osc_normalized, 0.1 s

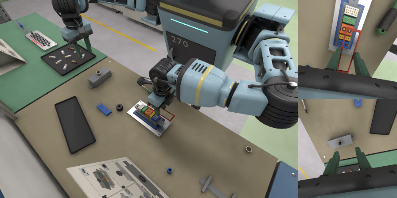R 453 -333 1076, 0 -1 -100, 100 -1 0, 41. L 411 74 952, 0 0 -100, -100 -3 0, 34. Base. Camera 731 288 1504, -47 -41 -78, -65 76 -1

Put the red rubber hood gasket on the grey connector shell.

[0.000, 0.000, 0.000, 0.000, 0.000, 0.000, 0.26, 0.025, -0.087, -0.023, -0.001, 0.001, -0.015, 0.39, 0.000, 0.000, 0.000]
